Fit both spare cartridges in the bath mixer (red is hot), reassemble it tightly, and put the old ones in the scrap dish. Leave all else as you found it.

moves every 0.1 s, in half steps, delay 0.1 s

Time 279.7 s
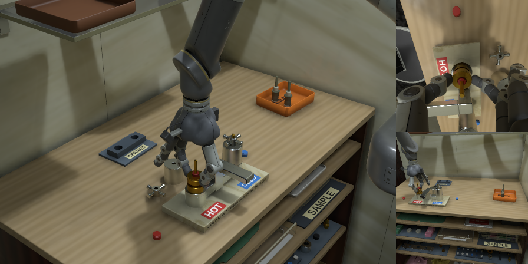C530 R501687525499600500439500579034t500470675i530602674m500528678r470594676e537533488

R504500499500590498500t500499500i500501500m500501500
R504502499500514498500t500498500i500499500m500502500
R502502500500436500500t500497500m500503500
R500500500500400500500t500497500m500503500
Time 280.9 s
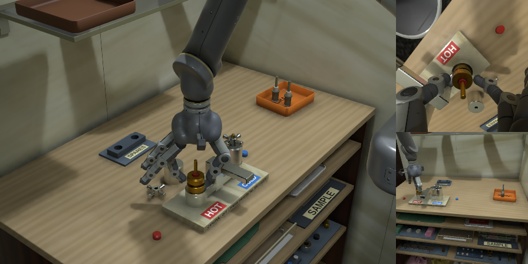C530 R501687525500600500401500484045t500465676i530621660m500533678r470621660e543532499

R500502502500396500500
R500500500500396500500e520504529
R500500500500396500500
R502500500500396500500i500501500
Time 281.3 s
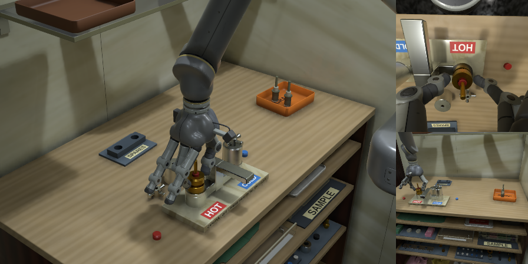C530 R501687525500600500443500418045t500465676i530624657m500533678r470625657e548533507

R500502500500396500500t500504500m500496500
R500502500500396500500m500495500
R500502500500404498500t500504500m500495500
R500500500500440500500t500503500m500495499
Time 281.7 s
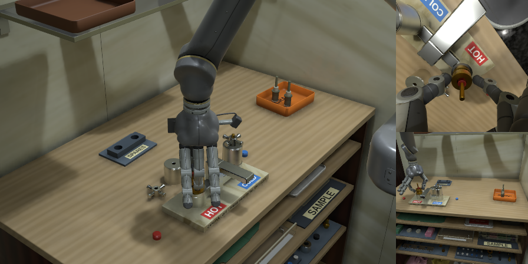C530 R502688525500600500520500402040t500467676i530625657m500531678r470625657e553535514

R500500500500480500500t500512497i500497503m500481494r500497503
R500500498t500520493i500493506m500469488r500493506
Rt500521492i500492507m500469487r500491508
R500498500500508500500t500519494i500492506m500474490r500492506
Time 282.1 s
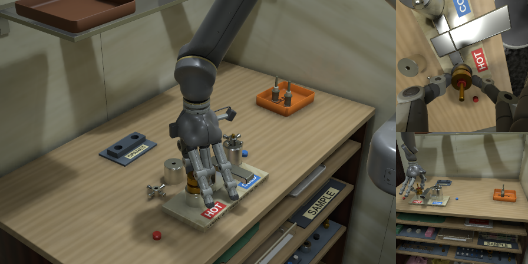C530 R502688525500600500545500411034t500469675i530622659m500527677r470622660e555536517

R500498498500546500500t500516495i500492506m500477492r500492506
R500498498500586500500t500515496i500492506m500479493r500494505
R500498500500602500500t500514496i500492505m500480493
R500500500500606500500i500493504m500481494r500499500e475490463
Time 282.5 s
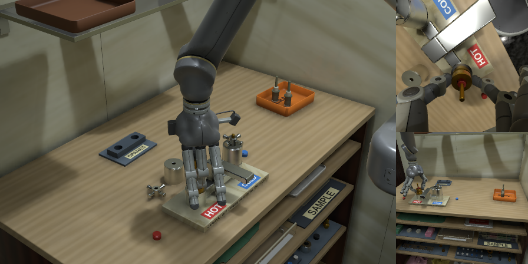C530 R502688525501600500513500401034t500469675i530612667m500527677r470609670e553535514

R500500500500606502500t500513496i500496502m500482494r500498501
R500498500500606500500t500512497i500494503r500495503
R500498502500604500500i500493504m500483495r500494503
R500500502500604500500r500495503
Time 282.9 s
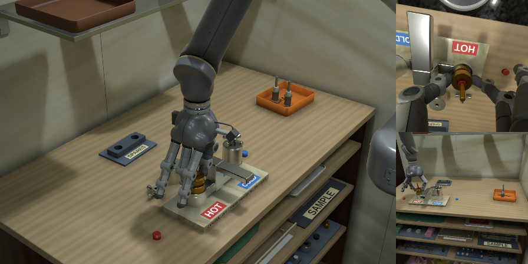C530 R502688525500600499430500429035t500469675i530603672m500527678r470605672e547533505

R500500502500604500500i500495502r500496502
R500500502500606500500t500510497m500484495r500496502
R500500502500606500500i500497501m500485495r500497501
R502500502500604500500t500509498i500497501m500486496r500497501
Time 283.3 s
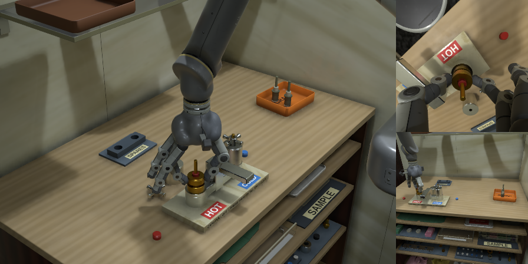C530 R501688524499600500400499491035t500470675i530597675m500528678r470600674e543532499

R502500502500604498500r500497501
R502500502500606498500r500496501
R504500501500606500500t500508498e473506453
R504500501500604500500t500506498m500490497r500499500
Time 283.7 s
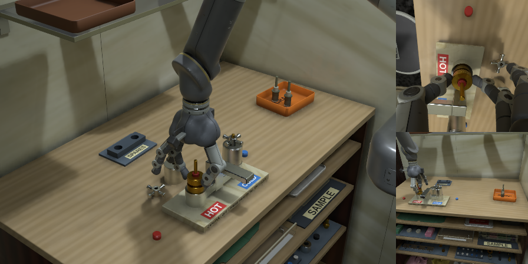C530 R501688525500600500425500566035t500470676i530594676m500528678r470596676e538533491

R504500501500604498500t500502499m500496499r500502500
R504500499500590498500t500499500m500501500
R504500499500516500500t500498500m500502500r500501500
R506500499500436500500t500497500m500503500
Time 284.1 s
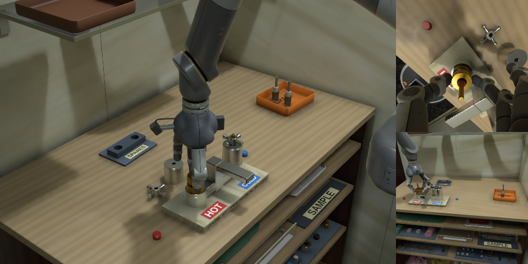C530 R501688525500600500491500600037t500468676i530594676m500529678r470596676e533536481

R504500499500400500500t500496500m500503500
R500500500500394500500t500497500
R500500498500392500500i500513494m500502500r500512493
R500500500500394500500i500517491r500517490
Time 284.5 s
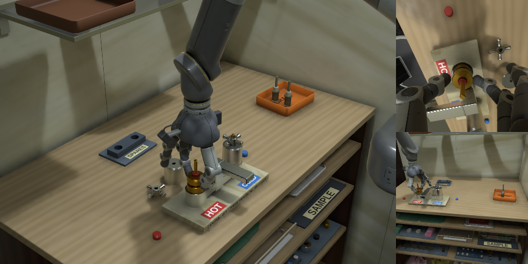C530 R502688525500600500435500576044t500465676i530594676m500532678r470596676e537533489

R500500502500396500500i500517490r500519488
R500500502500396500500i500516489r500515490
R500500500500396500500i500514490r500511491
R500500500500396500500i500510492r500508494
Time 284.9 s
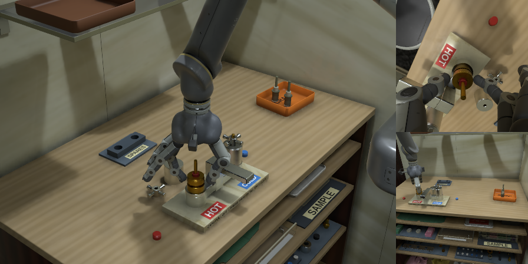C530 R502688525500600500400500495046t500464676i530617664m500533678r470618663e543532500

R500500500500396500500r500505496
R500500500500396500500r500503498
R500500500500396500500i500502499
R500500500500396500500
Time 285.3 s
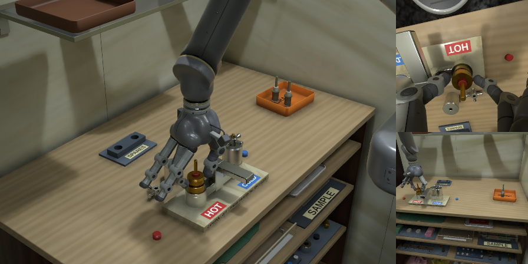C530 R501688525500600500428500431046t500464676i530624658m500533678r470624657e547533506

R500500500500396500500
R500500500500396500500t500504500m500495500e518508526
R500500500500396500500t500505500
R500500498500402500500t500505500m500495500
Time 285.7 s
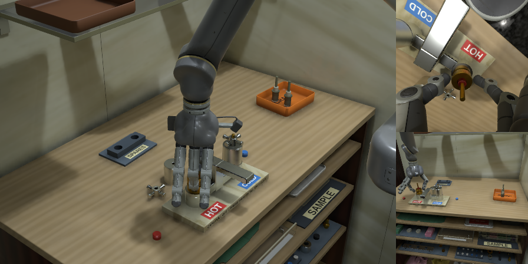C530 R501688525500600500500500400044t500465676i530624658m500533678r470625657e552534513

R500500500500440500500t500504499m500494498
Rt500510497i500498502m500484495r500497503
R500500498500498500500t500516495i500494505m500475491r500493506
Rt500516495i500490508r500492507
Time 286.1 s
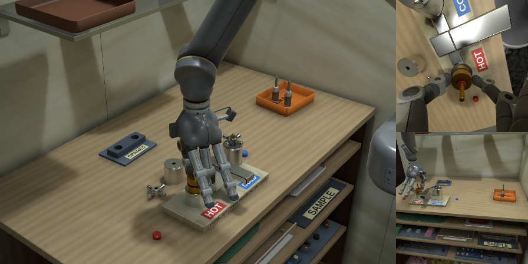C530 R502688525500600500545500411036t500469676i530623658m500528678r470624658e555536517

R500498500t500516495i500491507m500476492r500492506
R500498500500508500500t500515496i500492506m500479493r500492506
R500498500500546500500t500514496i500492505m500480493r500492506
R500498500500586500500t500513497i500492505m500481494r500492505
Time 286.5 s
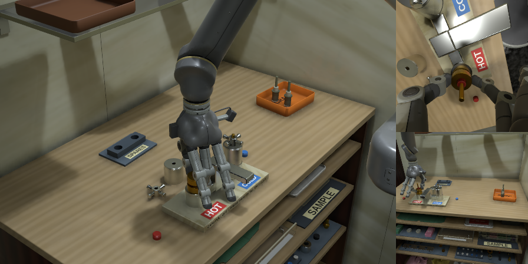C530 R502688525500600500543500410034t500469675i530613667m500527678r470614666e554536516

R500498500500602500500t500512497i500493504m500482494r500494504
R500500500500604500500i500493504
R500500500500606500500t500511497i500494503m500484495r500496502
R500498502500606500500t500510497i500495503m500485495
